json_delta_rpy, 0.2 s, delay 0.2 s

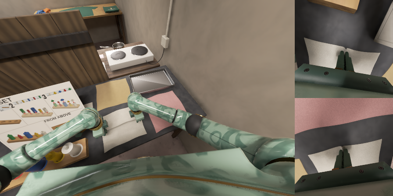R 388 26 14, 0 1 -100, -96 -29 -1, 2. L 323 235 14, 0 0 -100, 96 28 0, 2. Base. Head -6 55. Camera 122 -7 628, 57 -6 -82, -10 -99 0

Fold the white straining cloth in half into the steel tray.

{"right": {"position": {"x": 0.2, "y": 0.1, "z": 8.9}, "grip": 0.00}, "left": {"position": {"x": 0.3, "y": 0.2, "z": 8.9}, "rotation": {"roll": -0.4, "pitch": 0.0, "yaw": -0.5}, "grip": 0.00}}
